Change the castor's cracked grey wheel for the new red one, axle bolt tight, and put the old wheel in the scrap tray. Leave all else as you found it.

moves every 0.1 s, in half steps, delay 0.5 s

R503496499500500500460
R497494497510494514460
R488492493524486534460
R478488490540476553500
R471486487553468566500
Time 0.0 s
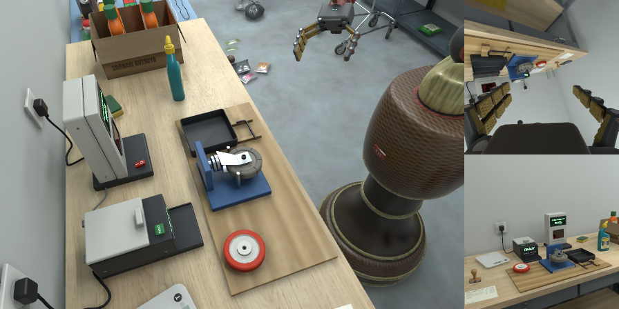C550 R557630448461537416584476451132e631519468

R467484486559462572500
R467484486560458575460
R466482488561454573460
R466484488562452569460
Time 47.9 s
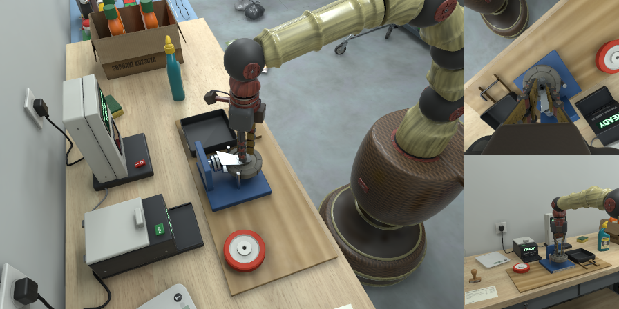C550 R502659387500600501454500411019e601578423

R503498503500618500500
R501498503500618500500
R501496503498618499500
R501496503498618499500
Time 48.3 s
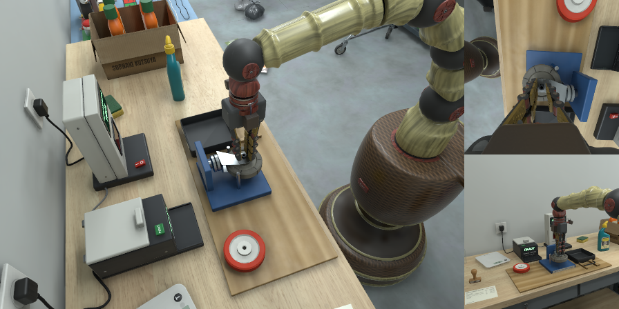C550 R502659387500600500402500480019e600578423

R503496503500618500500
R503498503500618500500
R501498503500618500500
R501498503500618500500
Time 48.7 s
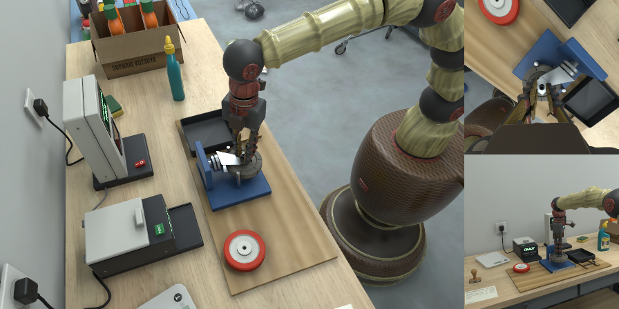C550 R502659387500600500422500563019e600578423

R501496503499618502500
R503496503499618502500
R503496503500618500500
R501496503498618499500
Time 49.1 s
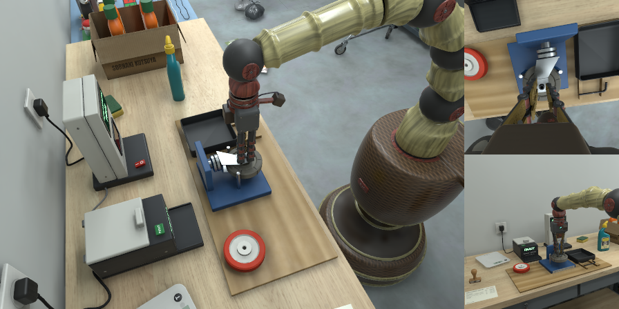C550 R502659387500600501500499600019e600578423

R499498502498618499500
R501496503500618500500
R501496503500618500500
R504496501499618502500
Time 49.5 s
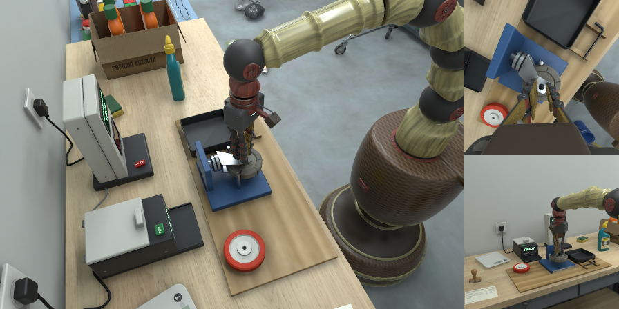C550 R502659387500600501578499563019e600578423

R503498503499614502500
R501496503500594500500
R501496503500568500489
R501498503500538500500
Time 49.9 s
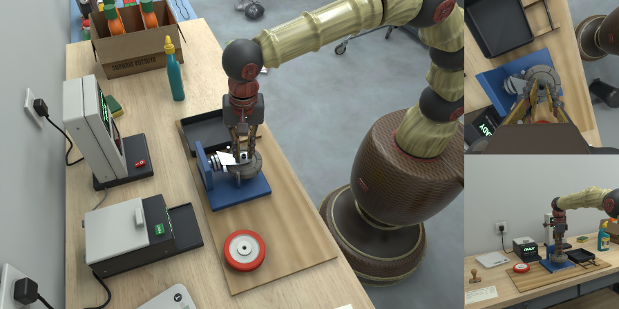C550 R502659387500600500598500479019e600578423

R501498503500514500500
R501496503
hold
hold
